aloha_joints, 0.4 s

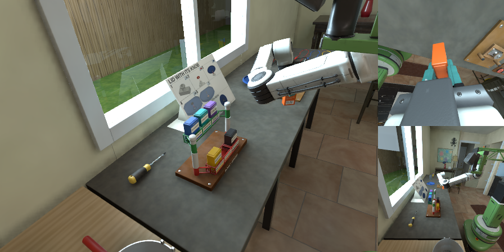R joints -9 61 78 86 -74 -92 -114, 694 -343 118, -20 -19 -96, 67 -74 1, 31. Torso joints 459. Base. Camera 342 707 622, 61 -58 -54, -73 -67 -10
[-0.163, 1.066, 1.358, 1.496, -1.298, -1.602, -1.996, 0.33, 0.459, 0.000, 0.000, 0.000]

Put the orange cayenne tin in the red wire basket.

[-0.384, 1.156, 1.439, 1.606, -1.439, -1.749, -1.457, 0.00, 0.459, 0.000, 0.000, 0.000]
